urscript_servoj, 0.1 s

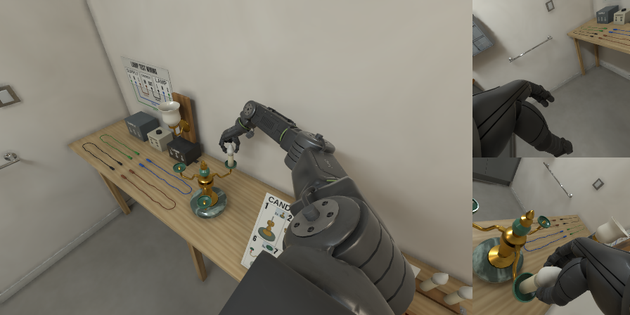R joints 40 62 -29 48 95 -66 -59, 519 -569 1061, -2 0 -100, 89 45 -2, 28, tips 12 15 104, 20 55 106, 5 57 105, -8 34 55, -18 32 50. L joints 3 96 -32 132 45 -31 71, 403 300 1098, 0 -27 -96, -100 -1 0, 65, tips 13 -1 105, 20 -78 106, 5 -78 105, -8 -34 55, -18 -33 50. Torso joints 916. Base. Head -53 41. Camera 104 -67 1594, 45 -60 -66, -79 -61 0
servoj([0.6976, 1.0836, -0.5050, 0.8319, 1.6650, -1.1475, -1.0382]) # right
rq_move(166) # right
set_thumb([0.012, 0.015, 0.104]) # right
set_index([0.020, 0.055, 0.106]) # right
set_middle([0.005, 0.057, 0.105]) # right
set_ring([-0.008, 0.034, 0.055]) # right
set_little([-0.018, 0.032, 0.050]) # right
servoj([0.0529, 1.6800, -0.5507, 2.2973, 0.7814, -0.5400, 1.2341]) # left
rq_move(49) # left
set_thumb([0.013, -0.001, 0.105]) # left
set_index([0.020, -0.078, 0.106]) # left
set_middle([0.005, -0.078, 0.105]) # left
set_ring([-0.008, -0.034, 0.055]) # left
set_little([-0.018, -0.033, 0.050]) # left
set_torso([0.916])
set_base([0.000, 0.000, 0.0000])
set_head([-0.9185, 0.7208])

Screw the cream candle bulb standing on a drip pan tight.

servoj([0.6388, 1.1173, -0.4985, 0.9139, 1.6567, -1.0752, -0.9207]) # right
rq_move(172) # right
set_index([0.020, 0.057, 0.105]) # right
set_middle([0.005, 0.053, 0.105]) # right
set_little([-0.017, 0.033, 0.049]) # right
servoj([0.0537, 1.6822, -0.5526, 2.2991, 0.7782, -0.5387, 1.2382]) # left
set_index([0.020, -0.077, 0.105]) # left
set_ring([-0.009, -0.034, 0.055]) # left
set_little([-0.017, -0.033, 0.050]) # left
set_base([0.000, 0.000, 0.0003])
